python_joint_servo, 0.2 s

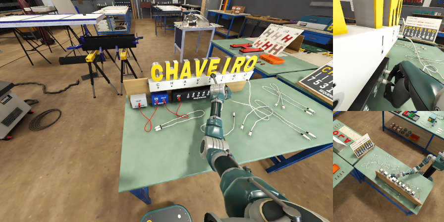R joints 43 14 23 66 -34 -63 72, 686 -522 48, 52 -12 -84, 1 -99 15, 1, tips 16 34 107, 19 56 109, 6 45 62, -10 43 56, -22 42 51. Torso joints 646. Base. Head -11 46. Camera 130 -20 548, 68 -14 -72, -20 -98 0
arm.servo_j([0.748, 0.238, 0.394, 1.157, -0.593, -1.103, 1.255])
arm.gripper.move(0.001)
arm.move_thumb(0.016, 0.034, 0.107)
arm.move_index(0.019, 0.056, 0.109)
arm.move_middle(0.006, 0.045, 0.062)
arm.move_ring(-0.010, 0.043, 0.056)
arm.move_little(-0.022, 0.042, 0.051)
torso.move(0.646)
base.move(0.000, 0.000, 0.000)
head.move(-0.200, 0.799)

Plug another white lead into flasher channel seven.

arm.servo_j([0.774, 0.240, 0.384, 1.114, -0.604, -1.085, 1.274])
arm.gripper.move(0.000)
arm.move_thumb(0.022, 0.057, 0.093)
arm.move_index(0.023, 0.035, 0.092)
arm.move_ring(-0.010, 0.043, 0.055)
arm.move_little(-0.021, 0.041, 0.052)
head.move(-0.199, 0.799)
